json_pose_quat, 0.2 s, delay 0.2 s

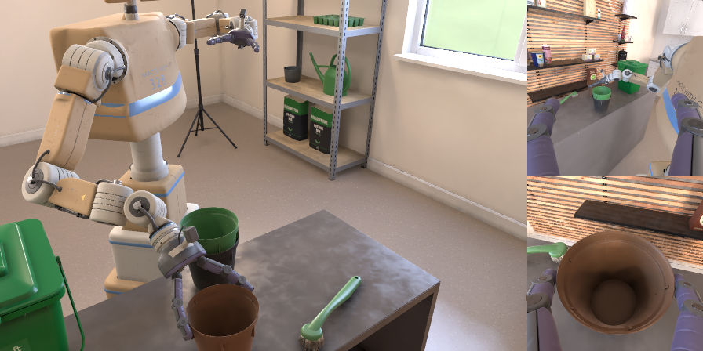R 424 -656 112, 71 -45 -54, -54 -84 0, 126, tips 0 -74 146, 0 74 146. L 286 112 439, 0 -100 -7, -99 -1 13, 126, tips 0 75 146, 0 -74 147. Camera 603 -1203 667, -15 88 -45, 99 17 -1
{"right": {"position": [0.424, -0.656, 0.112], "rotation": [0.134, 0.843, -0.246, 0.460], "gripper": 0.126, "thumb": [0.000, -0.074, 0.146], "index": [0.000, 0.074, 0.146]}, "left": {"position": [0.286, 0.112, 0.439], "rotation": [0.513, 0.550, -0.483, 0.449], "gripper": 0.126, "thumb": [0.000, 0.075, 0.146], "index": [0.000, -0.074, 0.147]}}

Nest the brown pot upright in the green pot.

{"right": {"position": [0.431, -0.661, 0.105], "rotation": [0.135, 0.842, -0.245, 0.461], "index": [0.000, 0.071, 0.146]}, "left": {"rotation": [0.513, 0.549, -0.483, 0.449]}}
